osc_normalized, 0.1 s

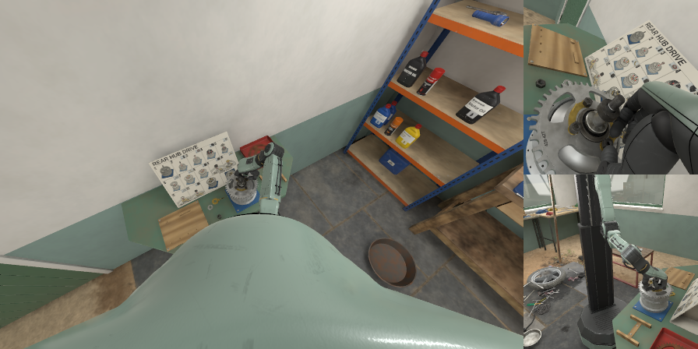R 607 49 144, 1 4 -100, 20 98 4, 5, tips 22 39 129, 24 74 130, 8 52 90, -13 48 80. Base. Head -3 58. Camera 97 -4 992, 53 -3 -85, -5 -100 0

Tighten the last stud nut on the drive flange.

[0.001, 0.003, -0.003, 0.000, 0.000, 0.000, 0.91, 0.000, 0.000, 0.000, 0.000, 0.000, 0.000, 0.000, 0.000, 0.000, 0.000, 0.000, 0.000, 0.000, 0.000, 0.000, 0.000, 0.000]
